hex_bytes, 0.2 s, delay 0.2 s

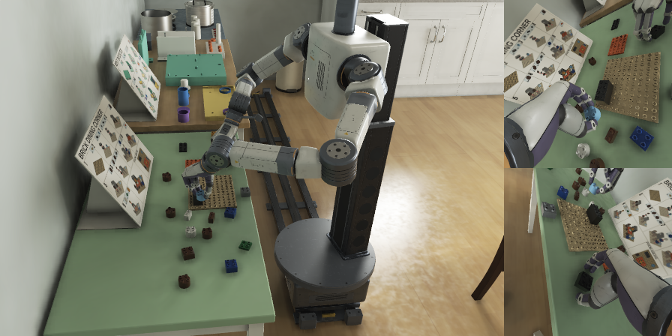R -76 896 1469, 0 100 0, -56 0 -83, 52, tips 15 13 125, 24 81 126, 6 81 125, -10 41 66, -22 39 60. L -139 830 1163, 0 100 0, 77 0 -64, 24, tips 14 -25 124, 23 -64 125, 6 -64 125, -10 -43 56, -22 -42 51. Base. Camera 918, 1 53 85, 100 -3 0

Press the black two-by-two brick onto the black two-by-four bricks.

8008008008008008007318008008008008008008008008008008008008008008008F36307B07FC7FB9CFE6F800800800800800800800800800800800800800800800800800800
